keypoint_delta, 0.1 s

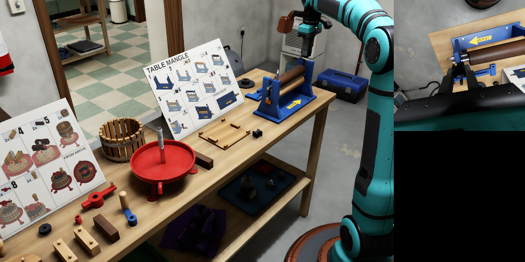R 445 554 1424, 0 100 0, -71 0 -70, 26. Base. Camera 765, -2 55 84, 100 4 0

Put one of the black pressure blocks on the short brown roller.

R500501501482500481518500518 B500500500
